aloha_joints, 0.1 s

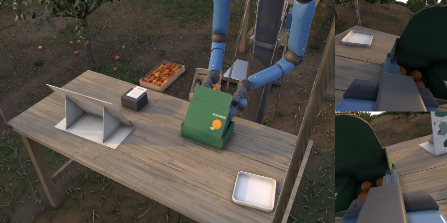R joints -24 -11 89 -73 -21 80, 541 -97 133, 95 5 -29, 4 -100 -4, 3. L joints -31 -11 90 -77 -37 89, 523 105 134, 95 12 -29, 14 -99 4, 3. Torso joints 798. Base. Camera 1661 604 1120, -62 -49 -61, -60 80 -3
[-0.538, -0.197, 1.567, -1.346, -0.654, 1.556, 0.03, -0.413, -0.193, 1.560, -1.266, -0.366, 1.399, 0.03, 0.798, 0.000, 0.000, 0.000]

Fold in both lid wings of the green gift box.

[-0.552, -0.190, 1.472, -1.575, -0.662, 1.804, 0.04, -0.426, -0.186, 1.470, -1.686, -0.377, 1.834, 0.04, 0.798, 0.000, 0.000, 0.000]
